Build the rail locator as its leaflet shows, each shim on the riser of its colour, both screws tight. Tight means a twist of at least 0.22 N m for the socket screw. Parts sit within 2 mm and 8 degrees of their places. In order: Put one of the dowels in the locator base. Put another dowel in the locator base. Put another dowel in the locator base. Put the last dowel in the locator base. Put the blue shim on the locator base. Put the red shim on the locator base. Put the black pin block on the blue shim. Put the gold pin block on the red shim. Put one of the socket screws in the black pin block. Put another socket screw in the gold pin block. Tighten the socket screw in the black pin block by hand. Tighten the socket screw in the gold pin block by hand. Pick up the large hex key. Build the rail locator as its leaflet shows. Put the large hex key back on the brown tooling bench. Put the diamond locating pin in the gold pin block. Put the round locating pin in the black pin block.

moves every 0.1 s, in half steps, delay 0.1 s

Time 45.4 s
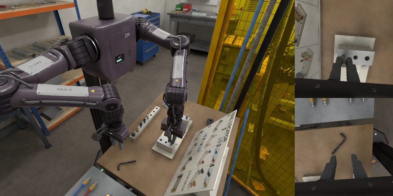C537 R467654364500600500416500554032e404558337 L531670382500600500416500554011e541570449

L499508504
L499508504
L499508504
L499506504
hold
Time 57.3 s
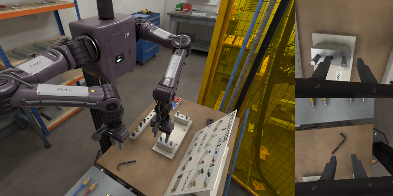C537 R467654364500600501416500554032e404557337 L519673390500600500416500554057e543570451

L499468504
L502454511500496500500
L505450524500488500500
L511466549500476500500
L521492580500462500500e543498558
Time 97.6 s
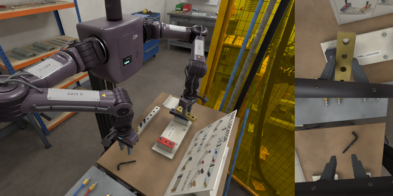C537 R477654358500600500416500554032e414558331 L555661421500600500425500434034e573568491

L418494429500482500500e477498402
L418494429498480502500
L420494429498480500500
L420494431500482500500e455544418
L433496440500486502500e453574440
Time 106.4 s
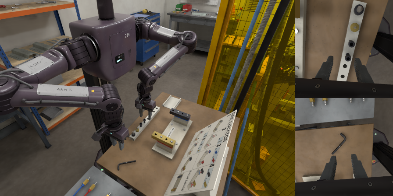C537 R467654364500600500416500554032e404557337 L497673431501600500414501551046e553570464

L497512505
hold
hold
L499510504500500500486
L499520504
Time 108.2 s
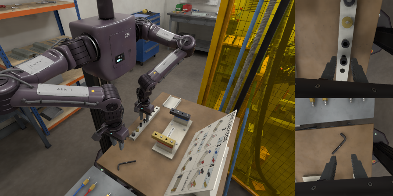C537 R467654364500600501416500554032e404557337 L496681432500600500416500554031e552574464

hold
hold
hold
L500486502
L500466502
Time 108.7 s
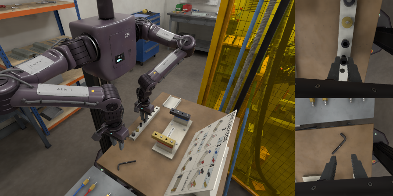C537 R467654364500600501416500554032e404557337 L496680432500600500416500554016e552574464

L509450504500492500500
L528442504500478500500
L552444504500460500500e529458547
L578454506500440500500e532464566
L595462507500428500500e531470578
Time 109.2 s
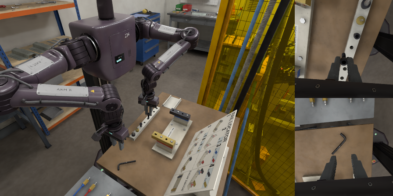C537 R467654364500600501416500554032e404558337 L505667432500600500406500533016e557566470

L598464508500426500500
L596464507500426500500
L597462505500424500500
L597468505500426500500
L597476505500426498500e503488544
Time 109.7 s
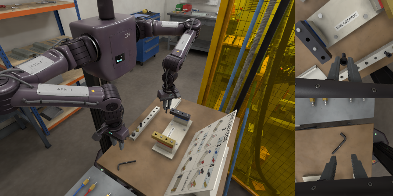C537 R467654364500600501416500554032e404558337 L532657433499600500408499462016e563560492

L593484506500428498500e502492533
L587494505500434500500e502502529
L566508505500448500500e501508515
L536522505500472500500
L511522504500490498500
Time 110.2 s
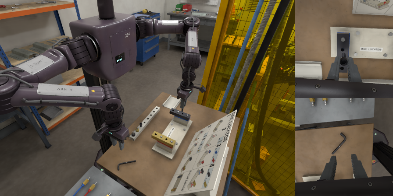C537 R467654364500600500416500554032e404557337 L555657434499600500445500416016e564560501

L502510502
hold
hold
hold
L500502502498500502500
L498506502
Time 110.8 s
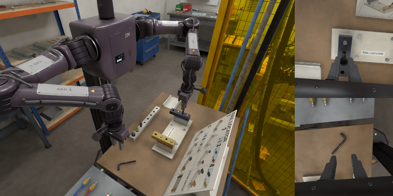C537 R467654364500600500416500554032e404557337 L555658434500600500446500416016e564561501

L497508504498500502500
L497508504
L498508502
L500510502
L500510502
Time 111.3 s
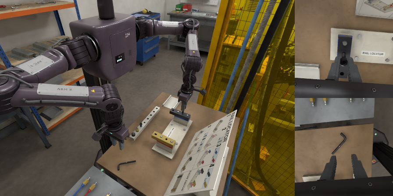C537 R467654364500600500416500554032e404557337 L555661434499600499446499416016e564562502

L497510504
L497510504
L500508502
L500508502
L500510502
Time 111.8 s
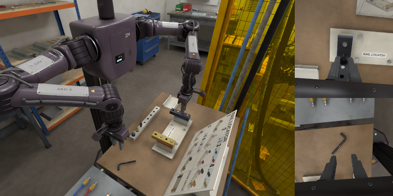C537 R467654364500600500416500554032e404557337 L555664434499600499446499416016e564564501

L500510502
L499510504
L497510504
L497510504
L500506502
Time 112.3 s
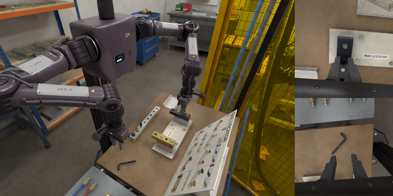C537 R467654364500600500416500554032e404557337 L555667434499600499446499416016e564565501

hold
hold
R507506524e528504491
R517512548e556502485
R528520573
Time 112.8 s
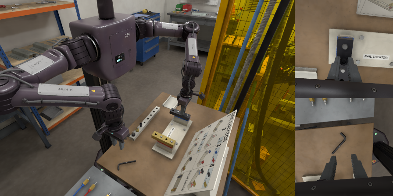C537 R467655366500600500416500554032e406558337 L555667434499600499446499416016e564566500

R537524589
R538528597
R537528599500500500500
R537528599e647522528
R537528599
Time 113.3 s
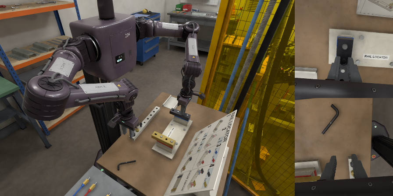C537 R477662389500600500416500554032e440560335 L555667434499600499446499416016e564566500

R538528597
R536526597
R534524593
R531524582e576530566
R520526553500500500500
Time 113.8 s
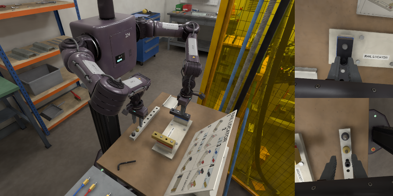C537 R488670416500600500416500554032e473571350 L555667434499600499446499416016e564566500

R507528526
R500518508
hold
hold
hold
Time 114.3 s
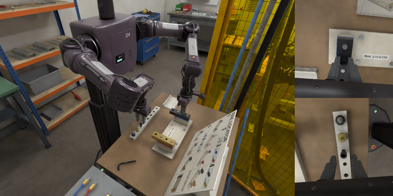C537 R491675423500600500416500554032e480575358 L555667434499600499446498416016e564566500

hold
R498498498
hold
hold
hold
R498512502
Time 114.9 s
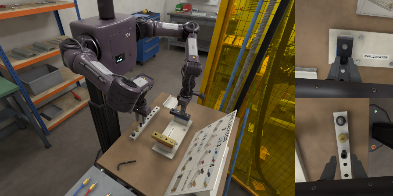C537 R491675423500600500416500554032e480575357 L555667434499600499446498416016e564566501

R498522502
R498522502
R498520500
hold
R498502502
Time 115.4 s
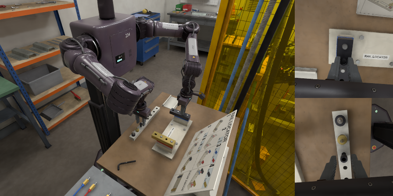C537 R491680423500600500416500554032e480578358 L555667434499600499446498416016e564566501

hold
hold
R498498500500500500468
hold
hold
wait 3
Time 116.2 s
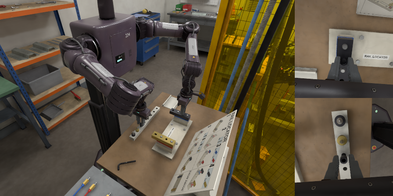C537 R491680423500600500416500554016e480578358 L555667434499600499446498416016e564566501

hold
hold
R500488502
R500466502
R503450496500486500500
R509444485500462500500
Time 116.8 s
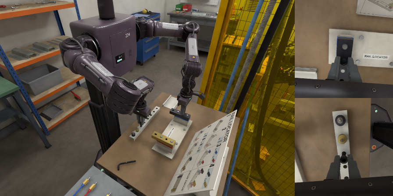C537 R491677423500600500416500554015e480577357 L555667434499600499446498416016e564566501

R519446477500436500500e495442485
R527456469500412500500e493436486
R534464464500396500500e492436488
R536468462500392500500
R535468460498392498500
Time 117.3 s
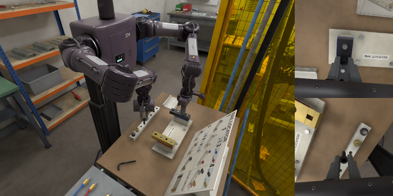C537 R497664416500600500401500490015e478561354 L555667434499600499446498416016e564566501

R535468460500392498500
R534470462500392500500e487450495
R534474462500390500500e489452502
R534482462500390498500e491458504
R534490462500392498500
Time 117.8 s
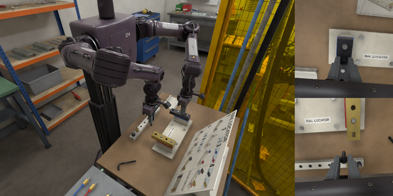C537 R507656405500600500458500409015e474547352 L555667434499600499446498416016e564566501

R536494462498392498500
R534496462498390500500
R534496462500390500500e507470518
R534498462500390500500e508470520
R534498464500394498500e505494507
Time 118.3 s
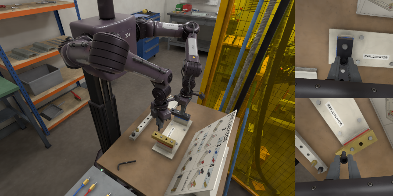C537 R517655394500600500557500418015e474538355 L555667434499600499446498416016e564566501

R531500466500402498500e495526485
R524508472500424500500e498540481
R511520484498454500500e505530493
R503518495498478500500e510518502
R500508500e507510504
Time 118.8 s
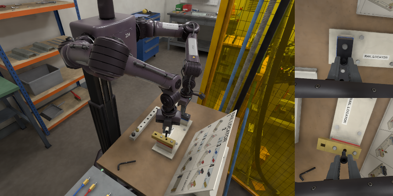C537 R525657386500600500598500482015e474542354 L555667434499600499446498416016e564566501

hold
hold
hold
R498502502
R500506502500500498500
R500508500
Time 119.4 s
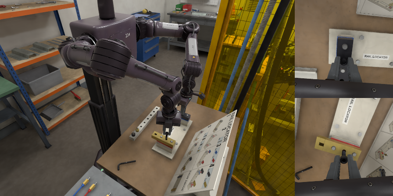C537 R525658386500600500599500485015e475543354 L555667434499600499446498416016e564566501

R498508500
R498510502
R498510502e504518499
R500510502e503522496
R498508502e499522494
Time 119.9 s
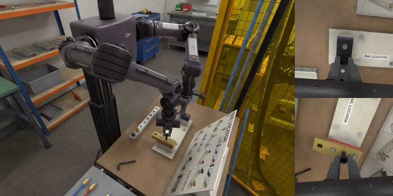C537 R525661386501600500599499485015e475545353 L555667434499600499446498416016e564566501

R498508502e501518496
R500510500
R498510502
R498508502
R498508502
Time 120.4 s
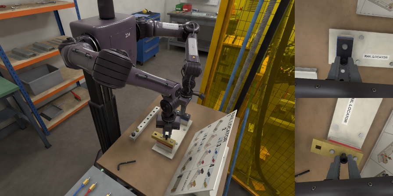C537 R525664386501600500599499485015e475549352 L555667434499600499446498416016e564566501

R500510500
R500510500
R498510502
R498506502
R500504500
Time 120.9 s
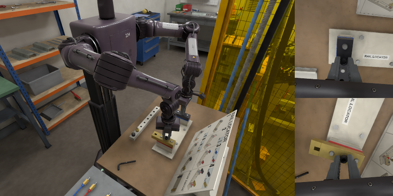C537 R525667386501600500599499485015e476551353 L555667434499600499446498416016e564566501

hold
hold
R500504500500532500500 L499502504500532498500
R500504500500566500500 L500502502500566498500e500484488
R500504500500588500500 L500502502502588498500
R500504500500602500500 L500502502502600498500
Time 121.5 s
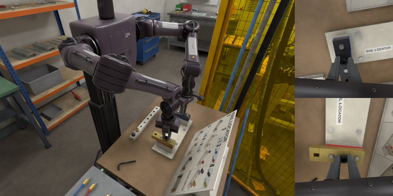C537 R525667386500600500589500454015e475553352 L555667434499600499422499438016e564564500

R502504500500606500500 L500502502500606498500e499478484
R502504500500608500500 L500502502500608498500
R502502500500610498500 L500500502500608498500e498474481
R502502500500610498500e493526495 L500500502500610498500
R502502500500608500500 L500500502500608498500
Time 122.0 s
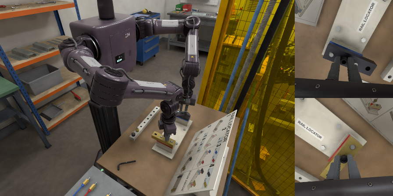C537 R525667386500600500508500400015e472562349 L555667434500600500406500533016e564558496

R502502500500608500500 L500500502500608498500
R502502500500608498500 L498500502500608500500e498492489
R502502498500610498500 L498500502500608500500e500506498
R502502498500610500500 L498500502500606500500
R502502498500610500500 L497500504500606500500e500504498
